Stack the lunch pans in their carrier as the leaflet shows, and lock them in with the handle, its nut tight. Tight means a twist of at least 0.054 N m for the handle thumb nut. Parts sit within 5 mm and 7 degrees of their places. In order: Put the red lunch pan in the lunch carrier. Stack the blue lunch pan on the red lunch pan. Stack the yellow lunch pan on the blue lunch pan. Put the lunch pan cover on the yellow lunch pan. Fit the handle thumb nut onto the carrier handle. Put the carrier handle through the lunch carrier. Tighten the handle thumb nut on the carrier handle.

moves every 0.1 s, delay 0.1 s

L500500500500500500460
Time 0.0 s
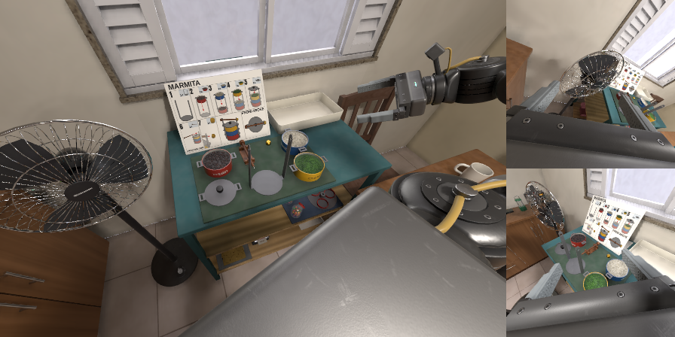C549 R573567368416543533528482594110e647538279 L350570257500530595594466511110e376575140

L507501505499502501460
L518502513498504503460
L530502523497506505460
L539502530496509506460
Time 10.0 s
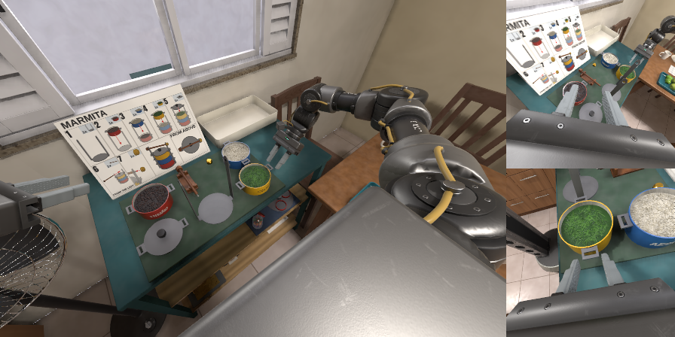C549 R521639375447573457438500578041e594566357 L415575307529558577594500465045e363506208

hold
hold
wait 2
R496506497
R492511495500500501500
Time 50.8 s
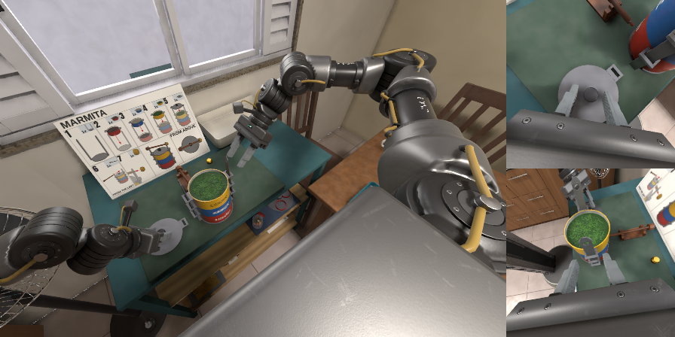C549 R488605349446573458438499578045e587547362 L431645309512587549597500477033e369583244

L500500500500500500467
hold
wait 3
R495507512500502498495 L500492500
R489514525501503496500 L500483500
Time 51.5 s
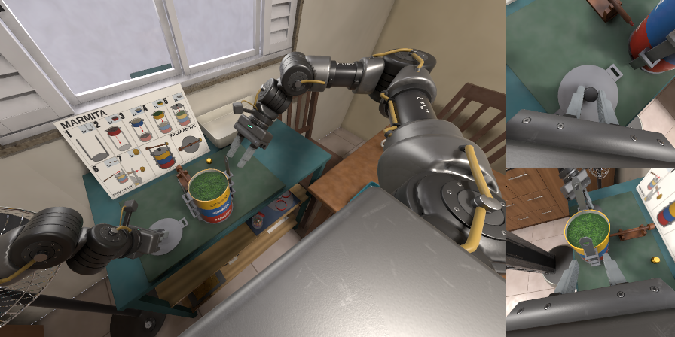C549 R488605349446573458438500578045e586548362 L431645309512587549597500477024e369583244

R484521537502504493500 L500472501e497472512
R481525544503505492500 L500463501e495454516
R479528548505506490500 L500453500e494436517
R479529548507506489500 L500447500e496428514
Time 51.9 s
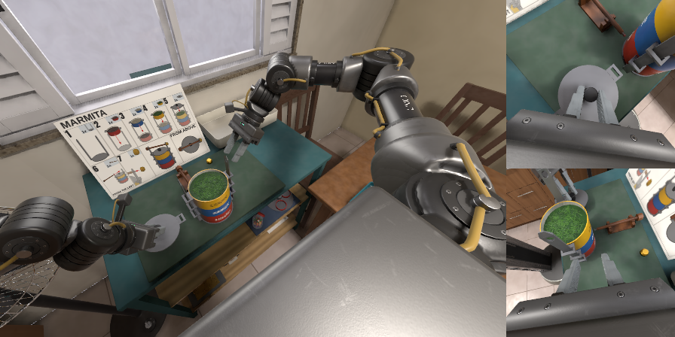C549 R481614364451579463443503582040e571548366 L431633309512586549597500477024e367566250

R479529548509504488500 L500443500e499428510
R479529547510502487500 L500442500e501436503
R478525539512499486500 L500443499e504438498
R476520530513496486500 L500442500e506436493
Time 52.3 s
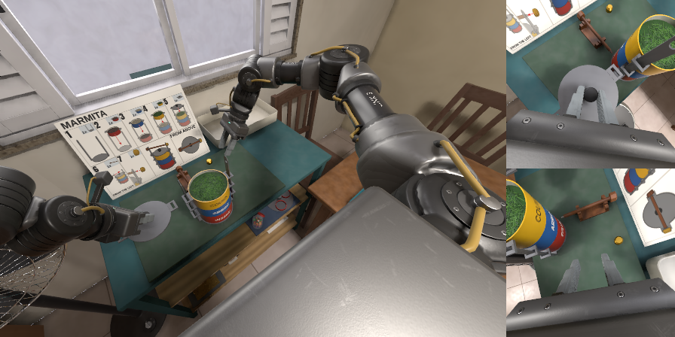C549 R473626383464589474447504585040e545547367 L431611309512587549597500477025e367540251

R477514519513493486500 L501443500e507443490
R478509511513490487500 L504445502
R477505504513488488500 L517457510
R477504500512488488500 L531471521
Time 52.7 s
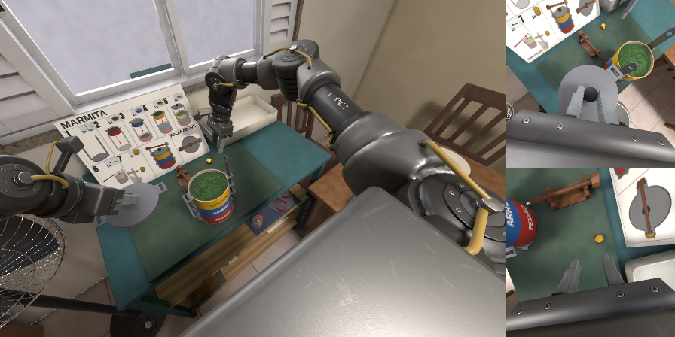C548 R464632390483598486438500578040e520545362 L432589310512587549597500477024e372520250

R479508498511488489500 L542486529
R482514498509489491500 L547495532
R488520497506493494500 L548499532
R494522498503497497500 L547499531e545494536
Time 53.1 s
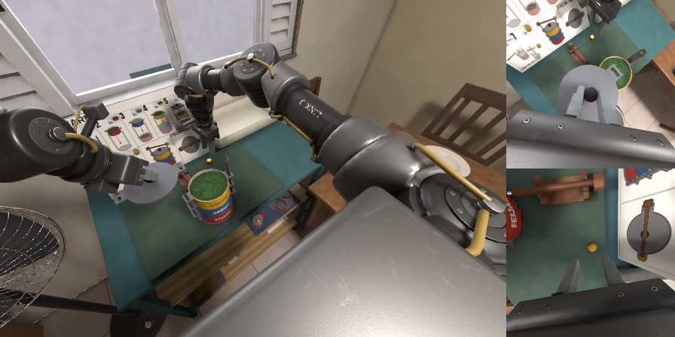C549 R456636389498600498426500568040e503547353 L448584321512587548597500476024e388516266

R499515499 L546499530e545494531
L544501528
L533508521
L520513512
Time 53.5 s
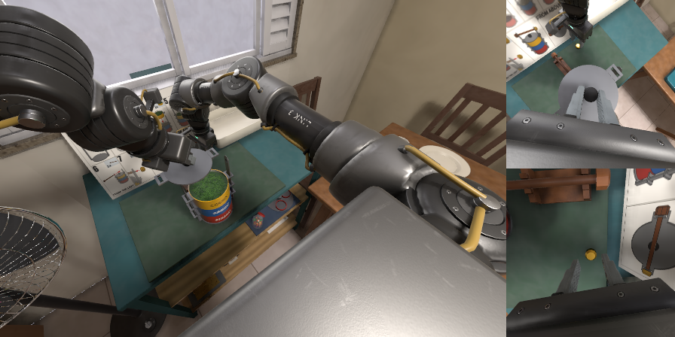C549 R455641389500600500425500567040e501550352 L466584333512587548597500477024e404515277

L507510505
R498500499
L499500499
L500500499
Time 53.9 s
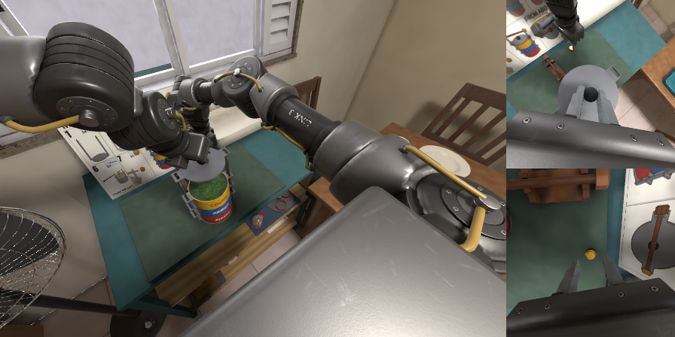C549 R455641389500600500425500567040e502550352 L470587335512587548597500476024e406517279

hold
hold
hold
hold
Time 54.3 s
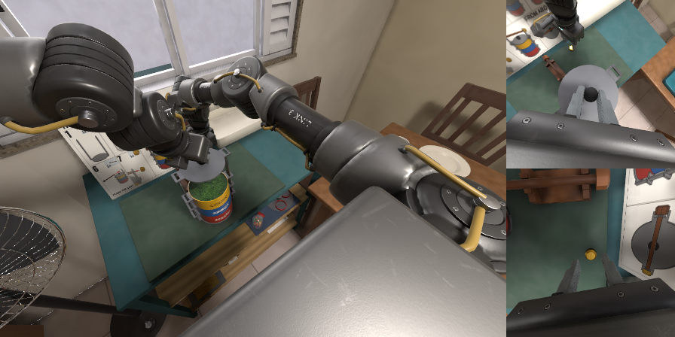C549 R455641389500600500425500567040e501550352 L469587335512587548597500476024e406517279

hold
hold
L501506499
L500512499
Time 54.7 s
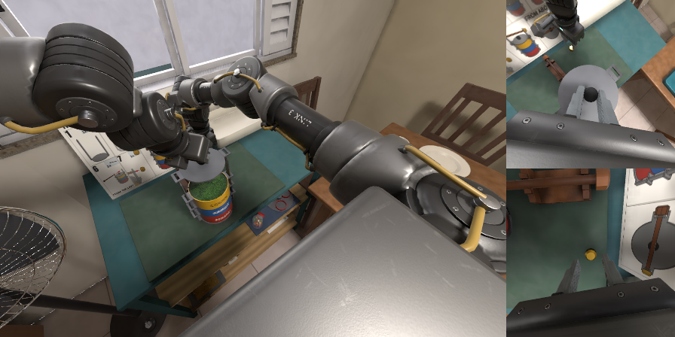C549 R455641389500600500426500567040e501550353 L469588335512587548597500477024e406518279

L500517499
L500520499
L501526499500500501500
L501531499
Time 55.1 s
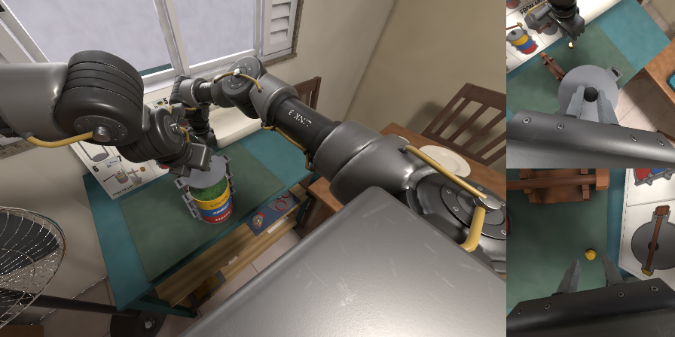C549 R455641389500600500425500567040e502550353 L469597335512587548597500477024e406523281

L501530500
L500525500
L499519499
L500514499500500500520
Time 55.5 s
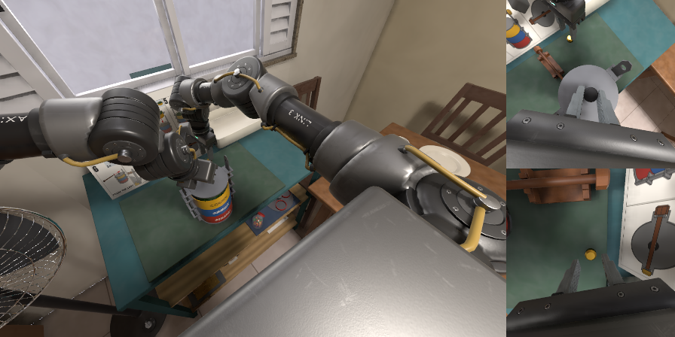C549 R455641389500600500426500567040e502550352 L470607335511587548597501477024e406531283

hold
L501502500
L500500500
hold
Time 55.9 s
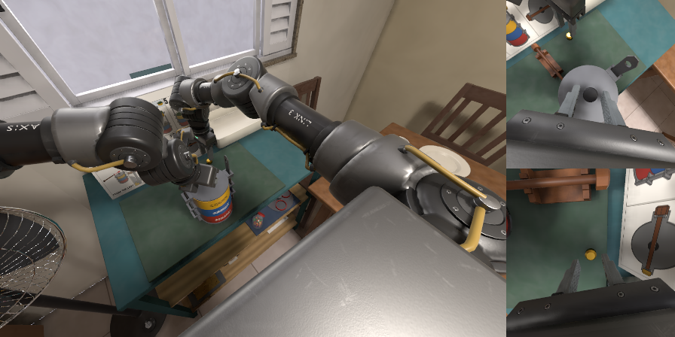C549 R455641389500600500426500567040e501550353 L470609335511587548597501477044e406533284

hold
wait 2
L499488496
L497475492500500499493
L494464489499499499500
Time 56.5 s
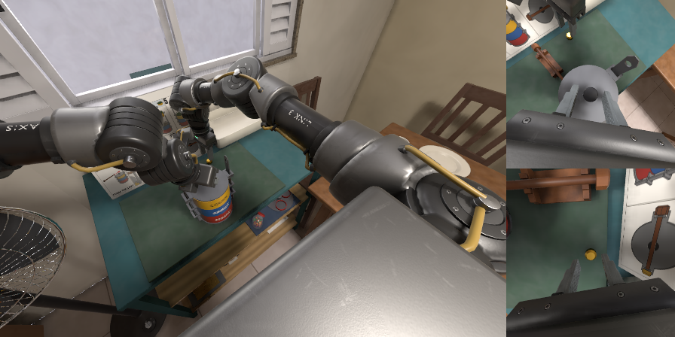C549 R455641389500600500425500567040e501550352 L469606334511587548597500477044e405529282

L490465491499497497500
L483482502497493494500
L475504514496490490500
L470519523495488488500
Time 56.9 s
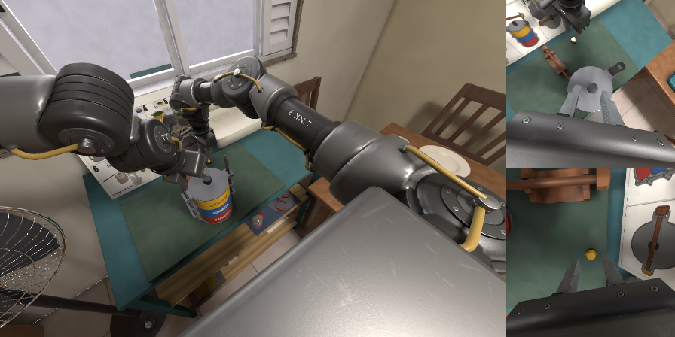C548 R455641389499600500425500567040e501550353 L464596333513587547598494483037e398527278

L469524525495487487500
L470525525495487487500e481528493
L471525524495487487500
L471524523495487488500
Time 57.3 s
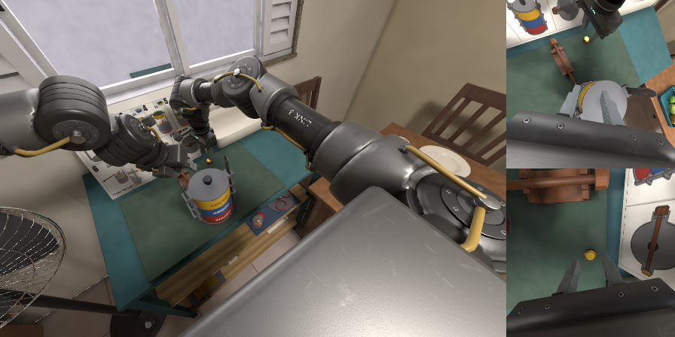C549 R455641389500600500426500567040e502550352 L452606343521588543597476502037e390538274

L470525524495486488500
L470524525495486488500
L470525525495486487500
L471524524496487487500
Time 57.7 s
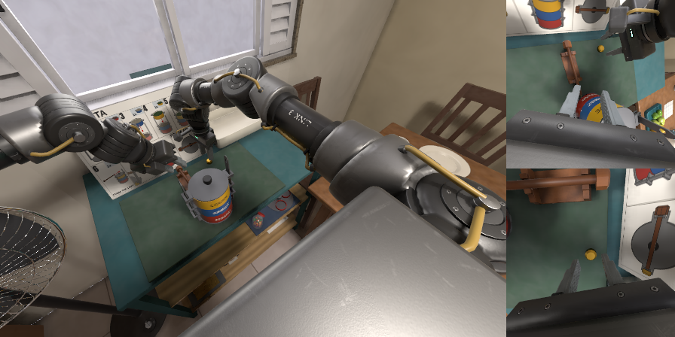C549 R455641389500600500425500567040e502550352 L440616352528587541589461522037e387549273

L471524524496487488500
L471524525495487488500
L473525525495487488500
L479526524496489490500
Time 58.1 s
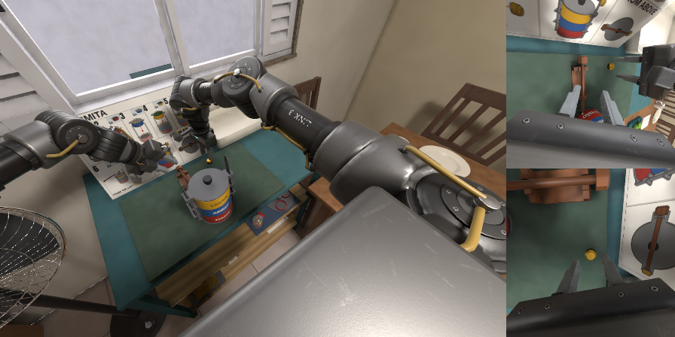C548 R455641389500600500425500567040e502550353 L428626363536584541575448541037e390558275

L487527522497491493500
L497525518499494496500
L504521514500497498500
L505512508
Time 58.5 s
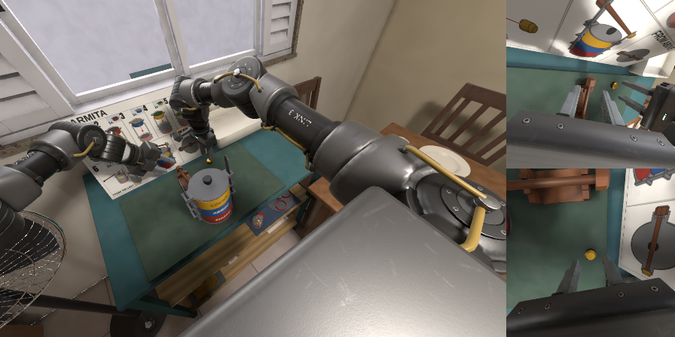C549 R455641389500600500426500567040e502550352 L424636371540582542565443550037e400565281

hold
hold
L500500499
hold
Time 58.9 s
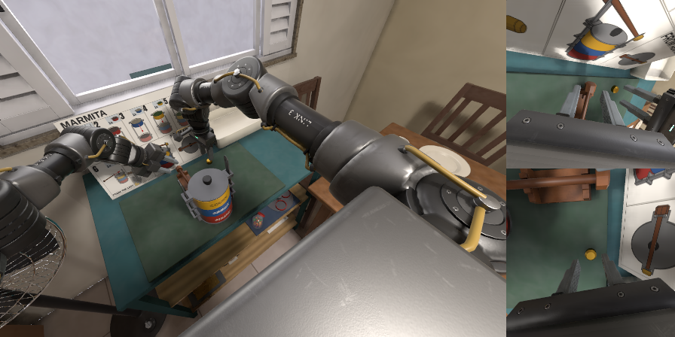C549 R455641389500600500426500567040e502550353 L425638372540582542565443550037e402565282

L501500500
hold
hold
hold
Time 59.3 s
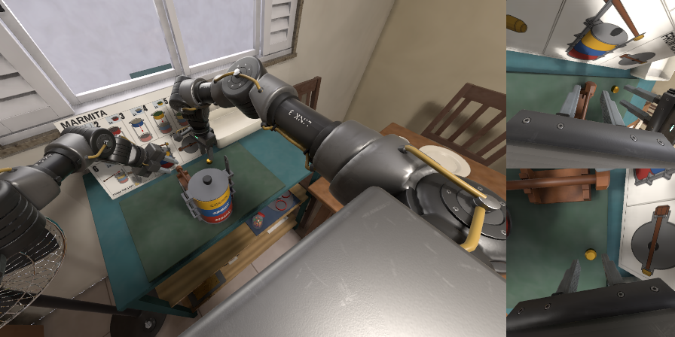C549 R455641389500600500425500567040e501550352 L425638372540582542565443550037e402565282

R501507500500499500500 L502506503
R501514501 L505511507
R501517501 L507514508499500500500
R501515501 L506511508
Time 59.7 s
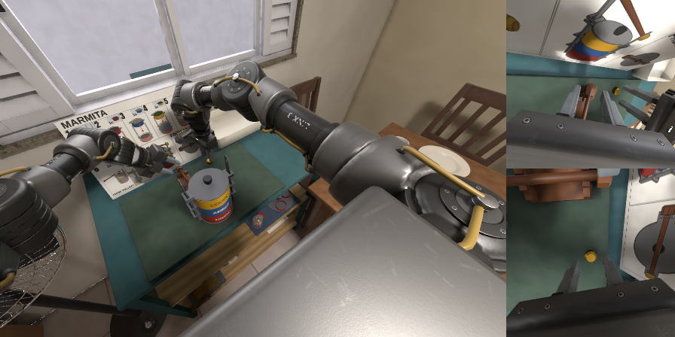C549 R455645389500600500425500566040e501553352 L426642374540582542565443550037e408567285

R501513500 L505510505
R500511499 L504509504
R499508499
hold
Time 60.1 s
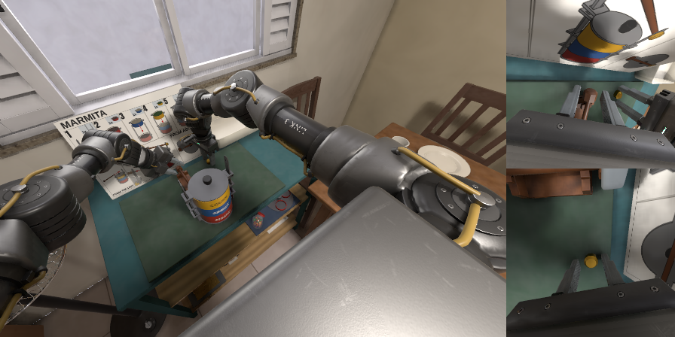C549 R455650389500600500425500566040e500557351 L428646376540582541565443551037e416570287

L500500501
R500499500500500500460 L500500500500500500462
hold
L500499500
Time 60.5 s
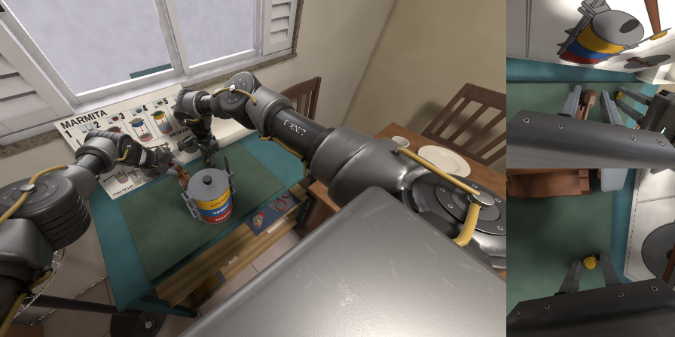C549 R455650389500600500425500566024e500557351 L428646376540582541565443551024e417570287

hold
hold
hold
R501489499 L499490501
R502479498498501500500 L498481501
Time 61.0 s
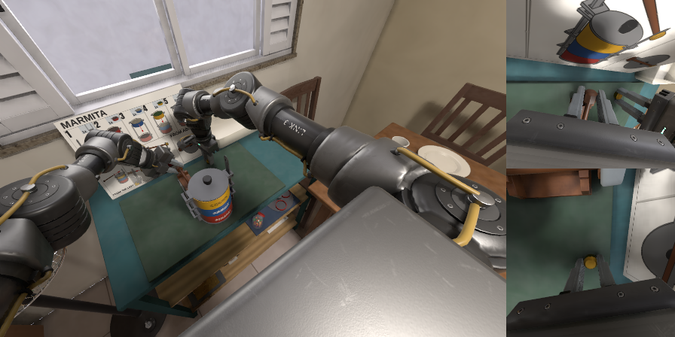C549 R455650389500600500425500566024e500556351 L428645376540582541565443551023e417569287

R504475496494504500500 L496476500499497499500
R508479493490507500500 L495477497497494498500
R510483491487509501500 L490477495494489497500
R512487490484509501500 L488478493491486497500
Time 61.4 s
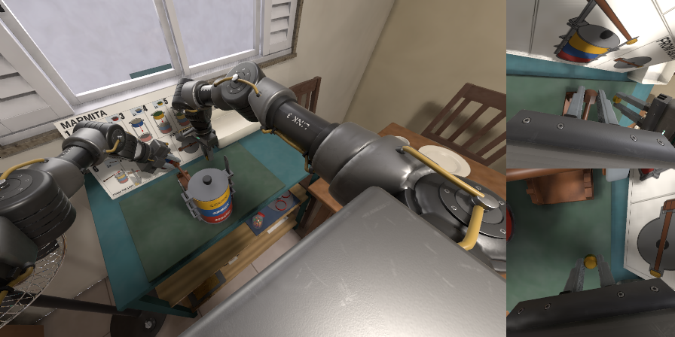C548 R457641388499600491429506571024e502551353 L426636376539582542561443556023e410563286

R512489489483510501500 L487478492490484496500
R511488489483510501500e501501500 L488478490490483496500
R512488489483511501500 L488478488490483496500
R512487489483510501500 L489479486490483497500
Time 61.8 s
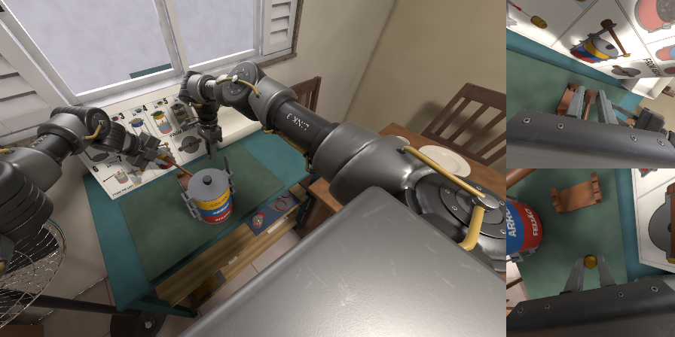C549 R462636383495595468440522577024e502552353 L421627373534586539543449575023e405557284

R511487489483510501500 L491479485490483497500
R511487490483510501500 L493479483490483497500
R512487490483511502500e518499511 L493480480490483497500
R512487490483511502500e520499511 L495481479490483498500e483484490
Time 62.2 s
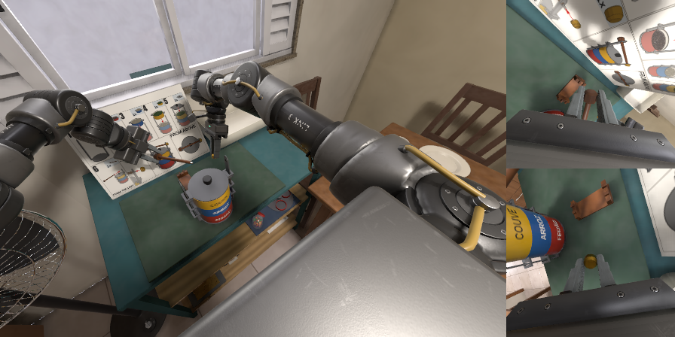C549 R466631379487585449450539577024e507552356 L417619367529589534521459589023e398553281

R511486491483510501500e521497512 L497481476489483498500e484479491
R511486491483510501500 L498482473489483498500e483478489
R511486491483510501500 L498483469489483499500e482481487
R510486491484511502500e523502510 L500485465489483500500e483478485
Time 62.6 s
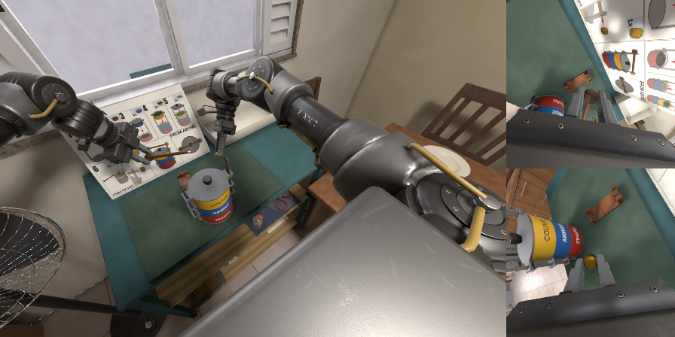C549 R471626376477570433461556573024e515552360 L416612357523593528497472596023e391545276

R510486491483510501500e527502511 L501487459488483501500e483474486
R511486491483510501500e527503510 L503488454488483502500e484470484
R512486491483510501500e527505509 L504489450488483503500e486468483
R511485492483511502500e529506508 L503490446488484504500e489465481
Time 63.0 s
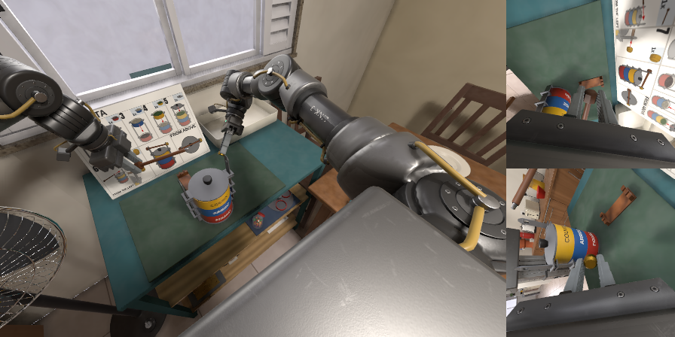C549 R475620372466553423469572563024e526553364 L416606340515597518474486596023e385534270

R510485492483511502500e530508508 L500491442489484505500e490462479
R510486493483510501500e531509507 L499492440490485506500e493460478
R510486493483510501500e533510506 L498493438490486506500e498458478
R511486493483510501500e532513504 L498494439490487507500e501460480
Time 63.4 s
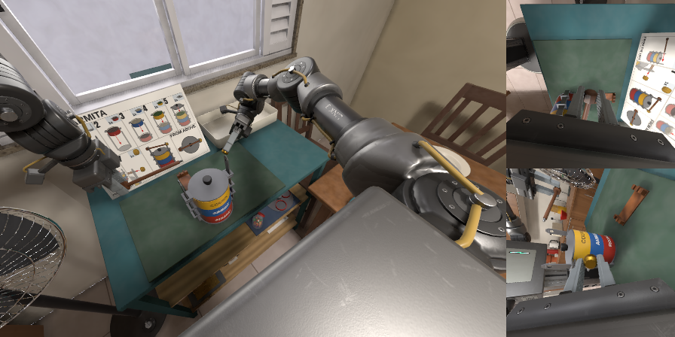C549 R479614369453533418477585548024e538556366 L416603317505600507454496589023e381518261

R511485494484511502500e530515502 L498495442491487507500e501469483
R511486494484510502500e531518501 L500496451492489506500e503476488
R510486495484510501500e533521499 L507497471495493504500e511480498
R509487495484509501500e533524497 L513498490497496503500e516487507
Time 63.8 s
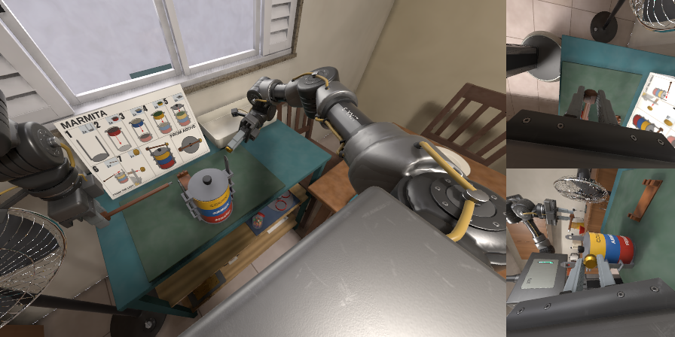C548 R483609367441514421481593531024e551563367 L416601296495600496440500580023e383507256

R509489497487508501500e528523496 L512499500498498501500e512494509
R507492498490506501500e522520495 Le505499504
R503495499e514512497
R500498498498501500500e505506499
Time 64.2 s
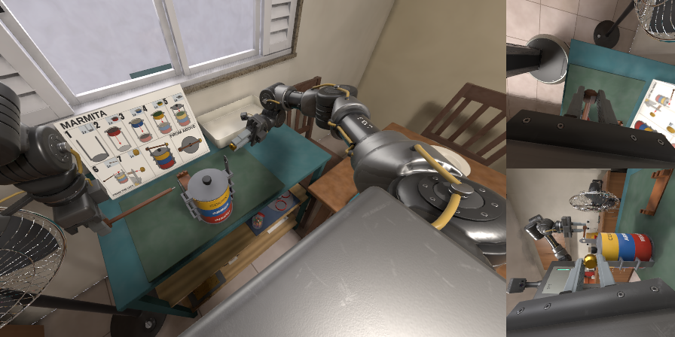C549 R486605365433500426482597517024e560571365 L419601295493600494438501578023e385506257

Re501501500
hold
hold
hold
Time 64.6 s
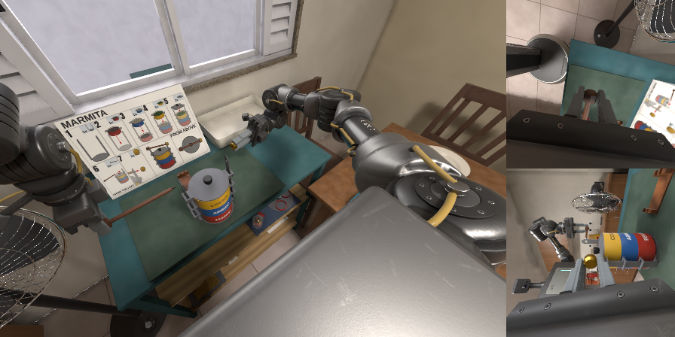C549 R486605365432500426482597516024e561571365 L419601295494600494438501578023e386506258

hold
hold
hold
hold
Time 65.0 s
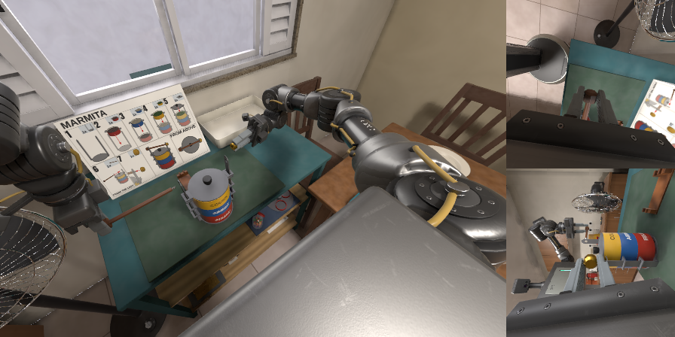C549 R486605365432500426482597516024e561571365 L419601295494600494438501578023e386506258

L503500502
L506500503
L507501504
L507501504
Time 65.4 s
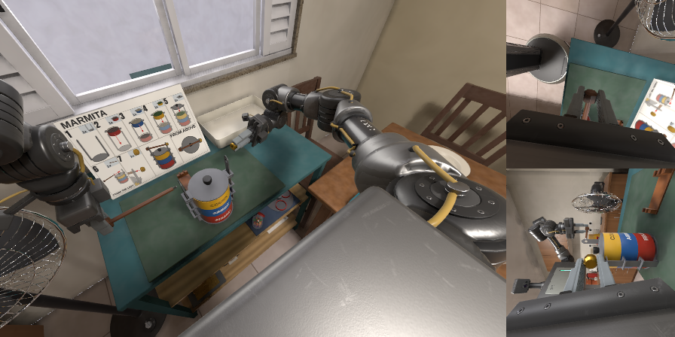C549 R486605365432500426482597516024e561571365 L421601296494600494438501579023e387506259

L507500504
L507499504
L504500503
hold
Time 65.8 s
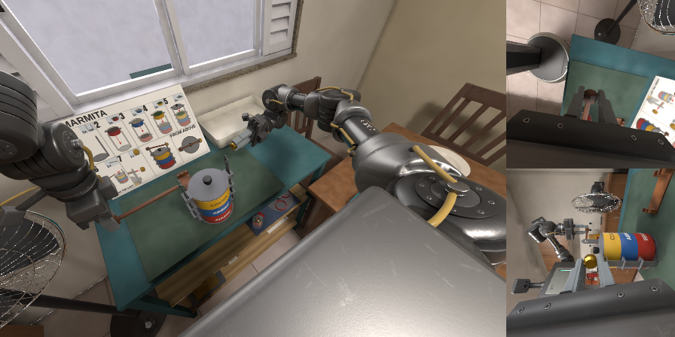C549 R486605365432500426482597516024e561571365 L423601298494600494438501579023e389506261

L500500500
hold
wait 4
L501499500
L503499501
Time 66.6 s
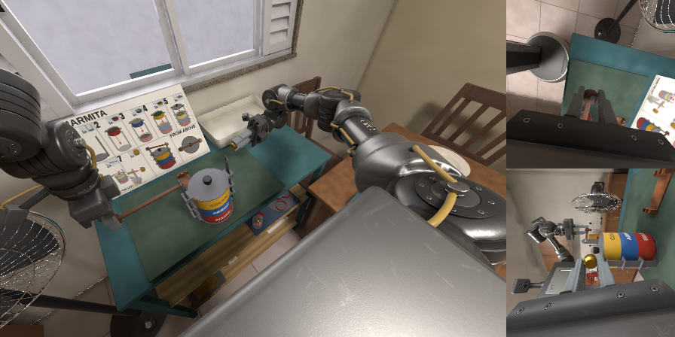C549 R486605365432500426482597516024e561571365 L423601298494600494438501578023e389506261

L504499503
hold
hold
hold
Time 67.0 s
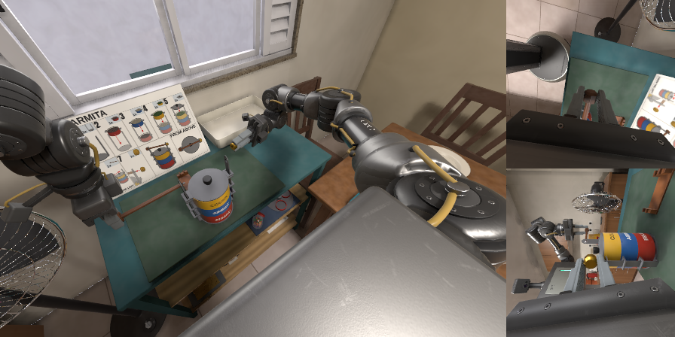C549 R486605365432500426482597516024e560571365 L424601299494600494438501579023e390506262

hold
hold
R500498493499501501500e514516495 L506500504
R503496489499502501500e529529487 L511500508
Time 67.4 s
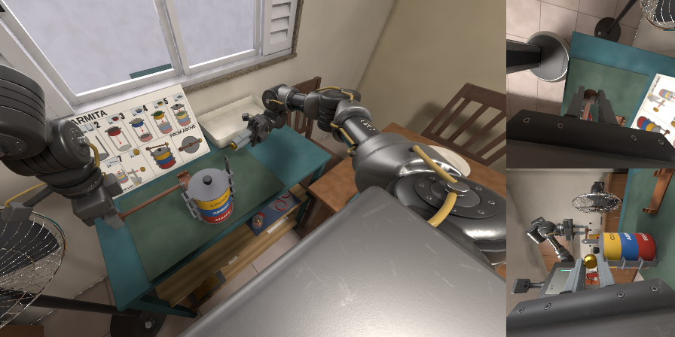C549 R486605365432500426482597516024e562573365 L425601299494600494438501579023e391506262

R506496489500504500500e534537484 L514500510
R508495489501505500500e534537480 L516500512
R509494484501507500500e540542474 L522500517
R509492480500508500500e546538469 L527500521
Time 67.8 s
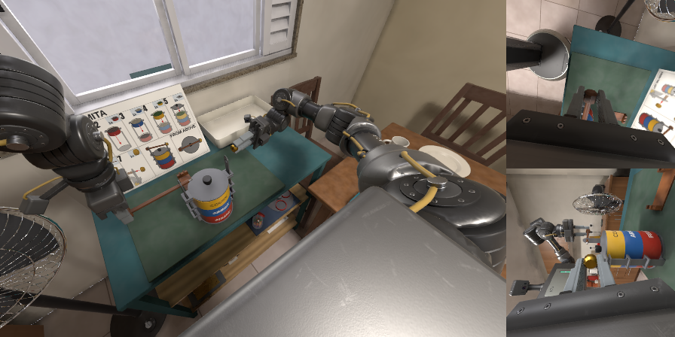C549 R488603360429500430483597517024e576589357 L430601303494600494438501578023e396507268

R510491480500508500500e544528470 L531500524
R509491484500507501500e535516476 L532500524501500500500
R505495490 L529500523
R501498496 L524500520
